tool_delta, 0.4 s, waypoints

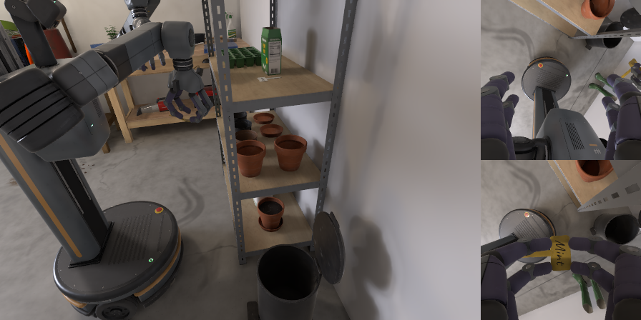R -199 340 808, -8 99 12, 90 12 -42, 23, tips 22 -21 155, 22 20 154, -22 24 155, -22 -24 155. L -390 210 1104, 9 97 -24, 54 -25 -80, 151, tips 22 88 176, 22 -88 176, -22 -88 176, -22 88 176. Camera 1249, -3 55 84, 100 6 0

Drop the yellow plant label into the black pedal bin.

R431608581497493495499t500500500i500500500m500497499r500504499 L500500500500500500500
